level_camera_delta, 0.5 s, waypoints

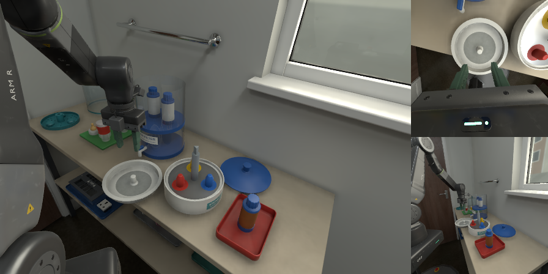R -209 392 517, 0 100 0, 97 0 -23, 46. Base. Camera 1297, 4 55 83, 100 -8 0

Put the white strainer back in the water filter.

R499611497500459501500 B500500500
